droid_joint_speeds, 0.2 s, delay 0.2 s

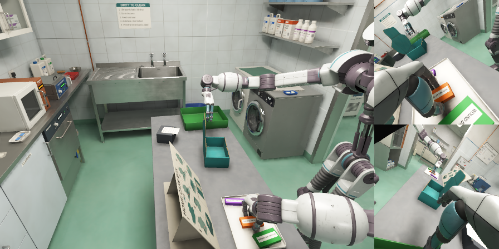R joints 70 37 -51 54 105 -88 -84, 782 -299 146, -1 15 -99, -5 99 15, 119, tips 22 -14 152, 30 129 154, 6 130 155. L joints 41 64 -45 85 106 -66 -75, 590 436 25, 0 -2 -100, -21 98 -2, 43, tips 21 -24 153, 30 -87 155, 6 -88 155. Torso joints 563. Base. Camera 823 1062 843, 7 -87 -50, -100 -9 1

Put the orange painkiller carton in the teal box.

[0.00, 0.00, 0.00, 0.00, 0.00, 0.00, 0.00, 0.00, 0.000, 0.000, 0.000, 0.000, 0.000, 0.000, 0.000, 0.000, 0.000, 0.00, 0.00, 0.00, 0.00, 0.00, 0.00, 0.00, 0.78, 0.000, 0.000, 0.000, 0.000, 0.008, 0.005, 0.000, 0.006, 0.002, 0.000, 0.000, 0.000, 0.00]
